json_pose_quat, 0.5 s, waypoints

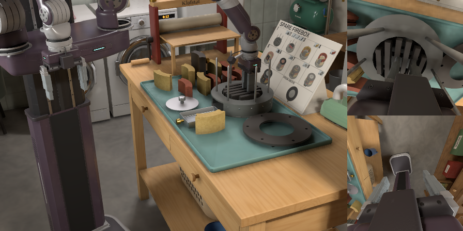R 327 -125 304, 0 0 -100, 0 -100 0, 94. L 290 636 90, 0 0 -100, 96 -27 0, 29. Base. Camera 1468 -545 792, -74 51 -45, 58 81 -4
{"right": {"position": [0.327, -0.125, 0.304], "rotation": [0.001, 1.000, 0.000, -0.001], "gripper": 0.094}, "left": {"position": [0.290, 0.636, 0.090], "rotation": [0.001, -0.796, -0.606, 0.001], "gripper": 0.029}, "base": [0.000, 0.000, 0.000]}

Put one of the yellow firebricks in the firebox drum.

{"right": {"position": [0.326, -0.125, 0.304], "rotation": [0.000, 1.000, 0.000, -0.001]}, "left": {"position": [0.290, 0.636, 0.096], "rotation": [0.003, -0.798, -0.602, 0.001], "gripper": 0.024}}
